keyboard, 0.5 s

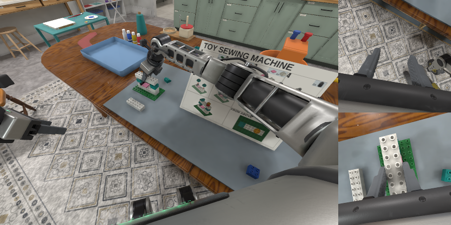R -114 382 527, -41 87 28, 56 0 83, 31. L -350 322 194, 16 90 40, 93 0 -36, 54. Base. Head -14 52. Camera 484, 0 79 61, 100 0 0

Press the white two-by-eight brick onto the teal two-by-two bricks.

R> d1 f9 w2 x10
